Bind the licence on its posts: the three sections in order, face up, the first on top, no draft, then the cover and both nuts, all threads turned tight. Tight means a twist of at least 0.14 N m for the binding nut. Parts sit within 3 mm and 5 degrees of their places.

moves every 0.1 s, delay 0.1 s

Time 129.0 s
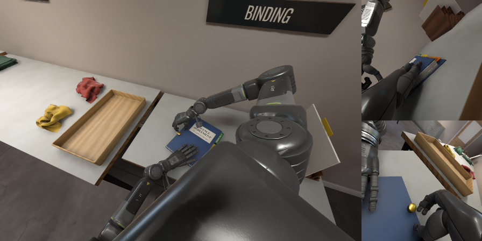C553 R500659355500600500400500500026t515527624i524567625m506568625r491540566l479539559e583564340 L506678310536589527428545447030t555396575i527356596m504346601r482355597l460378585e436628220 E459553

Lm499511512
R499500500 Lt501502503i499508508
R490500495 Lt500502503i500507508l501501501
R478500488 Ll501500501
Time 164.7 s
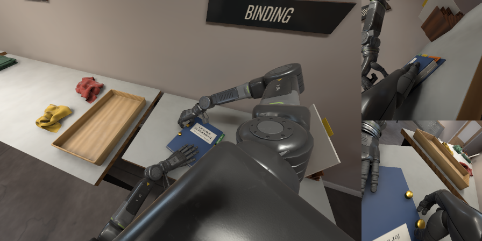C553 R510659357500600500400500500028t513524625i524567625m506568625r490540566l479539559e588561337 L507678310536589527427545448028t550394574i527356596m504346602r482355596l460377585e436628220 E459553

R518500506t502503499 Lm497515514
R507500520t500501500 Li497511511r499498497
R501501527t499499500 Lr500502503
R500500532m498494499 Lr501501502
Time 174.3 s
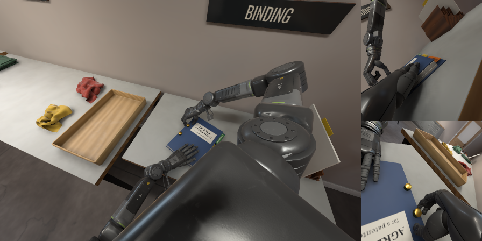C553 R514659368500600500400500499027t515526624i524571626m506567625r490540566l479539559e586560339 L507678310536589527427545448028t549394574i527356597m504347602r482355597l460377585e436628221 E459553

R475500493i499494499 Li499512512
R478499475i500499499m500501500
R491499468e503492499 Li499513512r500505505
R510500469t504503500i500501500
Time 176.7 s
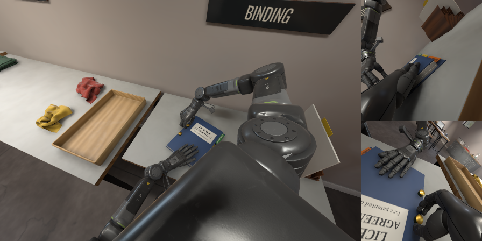C553 R511660363500600501418501442026t515526625i524567626m506567625r490540566l479539559e577564344 L507678310536589527428546448028t550394574i527357597m504347602r482355597l460377585e436628220 E459553

Li499514513
Li499515513r500506505
R500500501t500506500i500495500m500495500
R501501502 Lm497516514
R502501503i500494500m500495500 Li498515514r500507506
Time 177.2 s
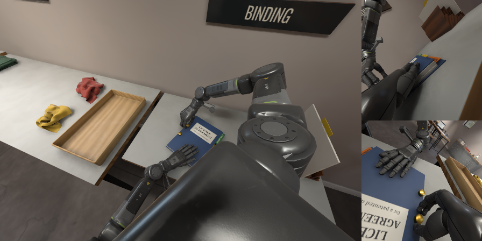C553 R512660363500600501418501443019t515529625i524564626m506563625r490540566l479539559e577564344 L507678310536589527428546448028t549395574i527357597m504347602r482356597l460377585e436628220 E459553

Rt500499500i500494500m500495500
R500501501500502500500t500506498i499496499m500497499 Lr500506506
R500501501500507500500t501519494i498491497m500492496r500500498l500500498 Li498514513r500505505
R501501501500513500500t503531488i497486494m500487493r500500497 Lr501506507
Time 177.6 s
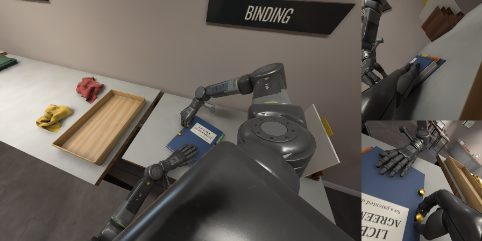C553 R512660363500600500416500445015t515532624i524561626m506562625r490540566l479539559e578564344 L507678311536589527428546448028t549395574i527357597m504347602r482356597l460377585e437628221 E459553

R500500501500518500500t504532486i497483493m499485492l501500497 Lr500505506
R499500501500521500500t505532486i497482493m499483492r500500497
R499500501500522500500t505531486r500500497l501501497 Li499513513r500506507
R499500501500522500500
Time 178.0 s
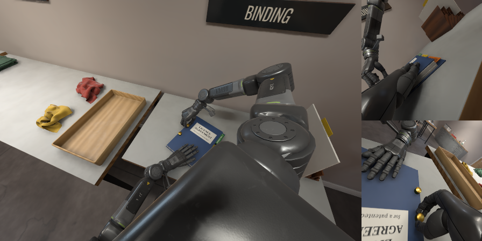C553 R512660363500600500405500469012t513534624i524560625m506562625r490540562l479539556e582562341 L507678311536589527428545448028t549394574i527357597m504347602r482355597l460377585e436628221 E459553

R499500501500522500500t507531486i497484494r500500497l500500498 Lr501505506
R499500501500522500500l500500498
R499500502500522500500r500501497l500500498 Li499513512
R500500502500522500500 Li499514513r500505506
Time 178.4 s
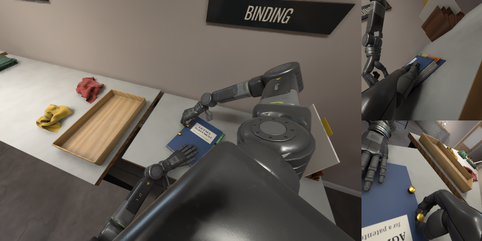C553 R512660363500600500400500498012t512534624i525559625m506562625r491540559l479540553e586560339 L507678311536589527428545448028t549394574i527356597m504347602r483355598l460377585e436628221 E459553

R500500501500519499500
R500500501500518499500t509531486r499501498l500501499 Li498513512m497515514r500505505
R500500501500515500500m499482491
R500500501500513500500
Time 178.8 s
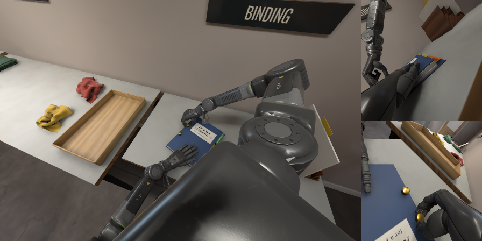C553 R512660363500600500402500522011t511534624i525559625m505562625r490541557l479541552e587558339 L507678311536589527428546448028t549394574i527356597m504347602r483355597l460377585e437628221 E459553

R499500501500512500500t511530486r500502499l500501499
R499500501500512500500
R499500501500509500500
R499500501499506499500t512531486i496485493
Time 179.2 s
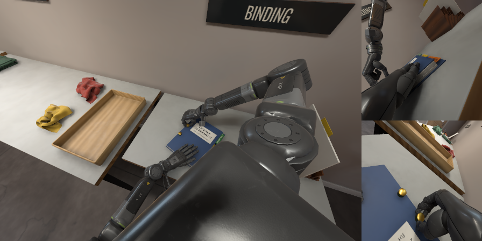C553 R512660363499600500406499535011t511535623i525559625m504562625r490543556l478542551e588559337 L507678311536589527428545448028t549394574i527356597m504347602r482355597l460377585e436628221 E459553

R499500501499504499500 Lt501501502
R499500501500504499500
R500500501500504500500
R500500502500504500500t513531486i496484494
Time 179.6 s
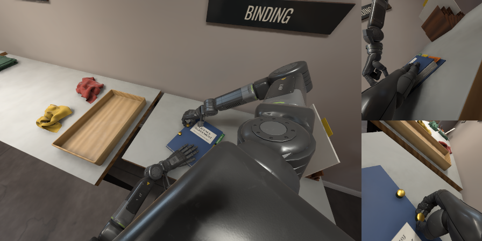C553 R512660362500600500408500540011t511535624i525559625m504562625r490543556l478542551e589559337 L507678310536589527428545448028t550394574i527356597m504347602r482355597l460377585e436628221 E459553

hold
Lt501502502
Ri495483493
R499500501 Li499514512l500500499
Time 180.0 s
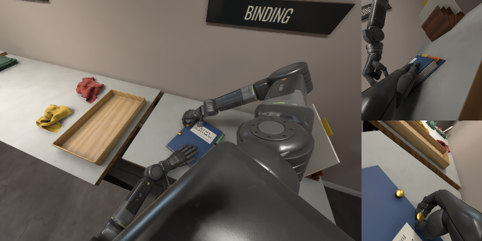C553 R512660363500600500409500542007t523538623i525558625m504561625r490543556l478542551e589560337 L507678311536589527428545448028t549394574i527357597m504347602r482355597l460377585e436628221 E459553

Rt504529486 Lt501501502
Rt492520490i496488495m502485493
R501500500500500500500t492513493i497486494m502486493 Li499514513r500506506l500500501
Lt501501501i499515514l500500501
